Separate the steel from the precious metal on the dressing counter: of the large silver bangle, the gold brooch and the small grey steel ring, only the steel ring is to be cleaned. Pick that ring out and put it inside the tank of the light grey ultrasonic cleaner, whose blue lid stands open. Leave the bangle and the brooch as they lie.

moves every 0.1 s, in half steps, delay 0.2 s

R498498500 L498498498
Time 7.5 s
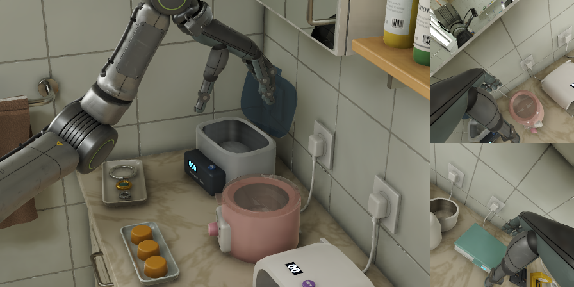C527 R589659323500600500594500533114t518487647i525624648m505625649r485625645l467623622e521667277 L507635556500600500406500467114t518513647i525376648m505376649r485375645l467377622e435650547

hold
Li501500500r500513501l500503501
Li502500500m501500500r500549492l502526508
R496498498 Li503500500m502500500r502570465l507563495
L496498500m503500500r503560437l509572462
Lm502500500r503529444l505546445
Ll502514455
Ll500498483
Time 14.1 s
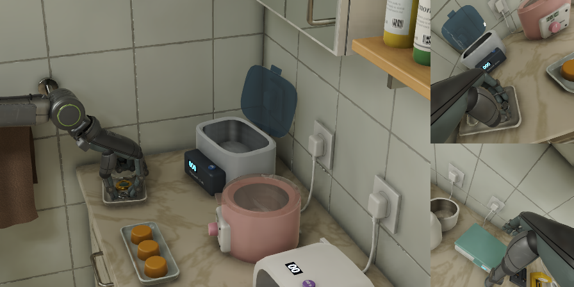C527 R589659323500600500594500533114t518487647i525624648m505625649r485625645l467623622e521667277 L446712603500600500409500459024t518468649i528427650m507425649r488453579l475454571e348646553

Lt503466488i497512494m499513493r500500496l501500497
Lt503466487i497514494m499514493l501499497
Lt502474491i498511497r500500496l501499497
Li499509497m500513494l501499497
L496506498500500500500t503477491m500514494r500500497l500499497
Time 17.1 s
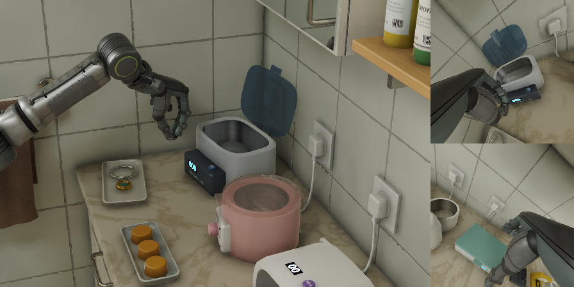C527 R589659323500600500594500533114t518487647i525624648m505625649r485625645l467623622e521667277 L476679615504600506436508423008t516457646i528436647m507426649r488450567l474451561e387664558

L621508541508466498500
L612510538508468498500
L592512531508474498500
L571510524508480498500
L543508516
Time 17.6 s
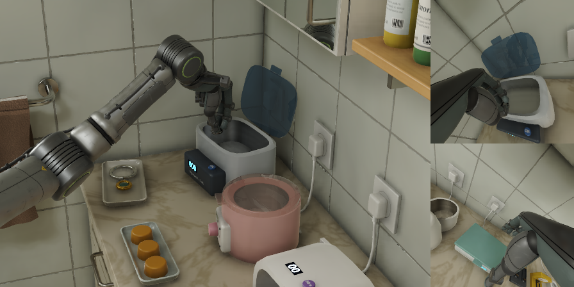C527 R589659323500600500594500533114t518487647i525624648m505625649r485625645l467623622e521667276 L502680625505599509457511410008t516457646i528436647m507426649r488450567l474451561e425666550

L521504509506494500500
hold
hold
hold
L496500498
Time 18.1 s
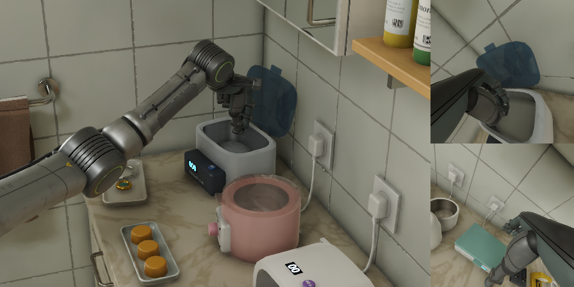C527 R589659323500600500594500533114t518487647i525624648m505625649r485625645l467623622e521667276 L512681628504599513465514407008t516457646i528436647m507426649r488450567l474451561e439661544

L496504498
L496520498
L494540498500498498500
L494560500
L494570500
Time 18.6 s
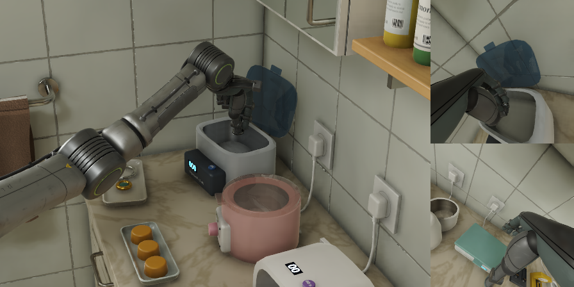C527 R589659323500600500594500533114t518487647i525624648m505625649r485625645l467623622e521667276 L512683628504599514466514407008t516457646i528436647m507426649r488450567l474451561e438662544

L496564500498498500500
L496552498
L496538498
L496528496
L496516496
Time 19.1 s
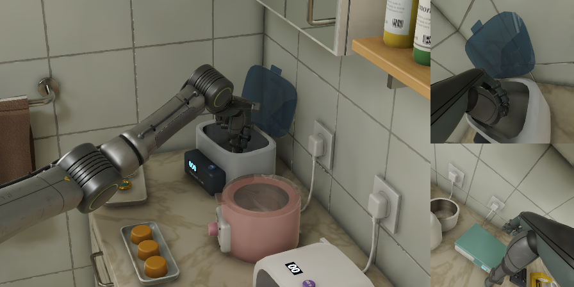C527 R589659323500600500594500533114t518487647i525624648m505625649r485625645l467623622e521667276 L511696629505599513467514407008t516457646i528436647m507426649r488450567l474451561e436670544

hold
hold
hold
hold
hold
hold
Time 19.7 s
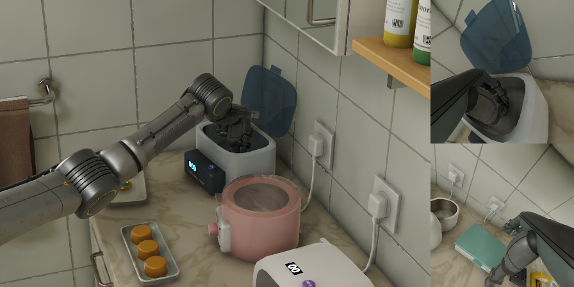C527 R589659323500600500594500533114t518487647i525624648m505625649r485625645l467623622e521667276 L511700629505599513467513407008t516457646i528436647m507426649r488450567l474451561e436672544

hold
Lt505478491i498507497m500515493r500499499
Lt503487496i499501499m500509496r500501502l501501502
Lt502502500i501491501m500500498r500502508l501502506
Lt502511502i501486502m500495500r500502510
Lt502513502i501486502r500501508l501502507
Lt501514502i500492501m501495501r500501504l500501505
Lt500505500m501498500r500500502
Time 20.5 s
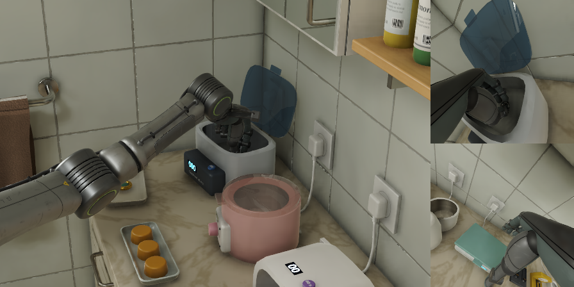C527 R589659323500600500594500533114t518487647i525624648m505625649r485625645l467623622e521667276 L511700629504599513467513407014t517458646i528429648m507425648r488452574l474452566e436672543

Lt499500500r500500501
R498498498 L498490498t500498500m500501500
L498472498
L498448498t500502500i500497500m500497500l501500500
L498422498t500506500i500494500m500493500
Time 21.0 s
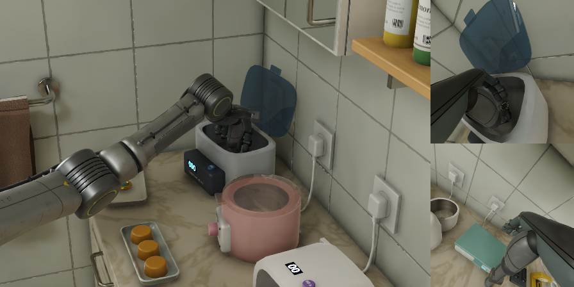C527 R589659323500600500594500533114t518487647i525624648m505625649r485625645l467623622e521667276 L511700629505599513467513407031t518469648i528421649m508420649r488452579l474454571e436672544

L494400494t500509500i500491500m500490500
L487386485t500509500i500492500m500492500
L476384469
L463398452
L455418440i500499500
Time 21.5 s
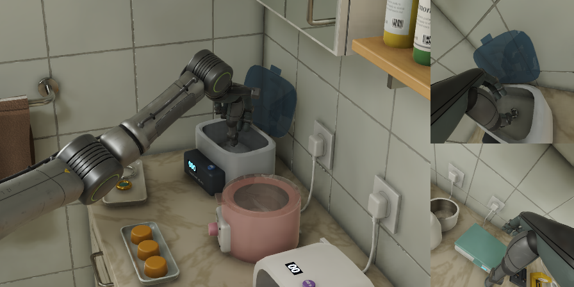C527 R589659323500600500594500533114t518487647i525624648m505625649r485625645l467623622e521667276 L510682628505599513467514407049t518477648i528411649m508411649r488452579l475453571e436663545

L454444438500500500500
L461462450
L474480467
L487490485
hold
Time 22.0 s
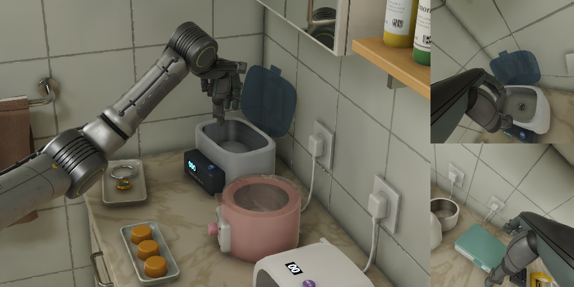C527 R589659323500600500594500533114t518487647i525624648m505625649r485625645l467623622e521667276 L503668617505599514467515407052t518479648i528410649m508410649r488452579l475453571e428664549

hold
hold
hold
hold
hold
L498498500
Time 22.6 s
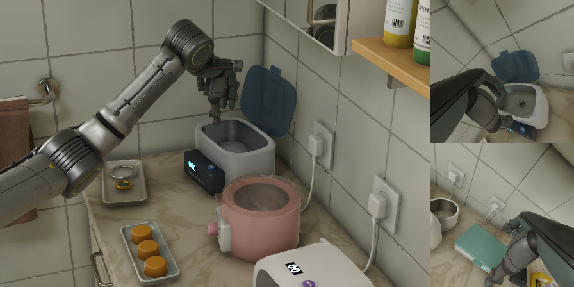C527 R589659323500600500594500533114t518487647i525624648m505625649r485625645l467623622e521667276 L501667616505599513467514407052t518479648i528410649m508410649r488452579l475453571e427664549

hold
L498498500
hold
hold
L498498498
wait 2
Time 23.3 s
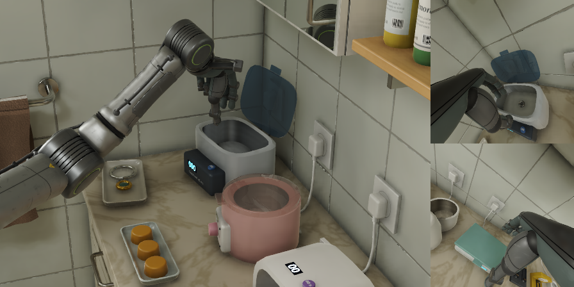C527 R589659323500600500594500533114t518487647i525624648m505625649r485625645l467623622e521667276 L501667616505599513467514407052t518479648i528410649m508410649r488452579l475453571e427664549

hold
hold
hold
hold
hold
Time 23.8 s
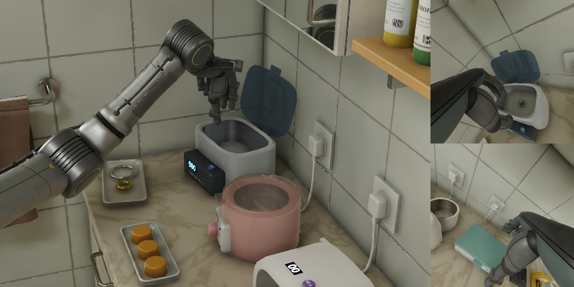C527 R589659323500600500594500533114t518487647i525624648m505625649r485625645l467623622e521667276 L501667616505599513467514407052t518479648i528410649m508410649r488452579l475453571e427664549

done
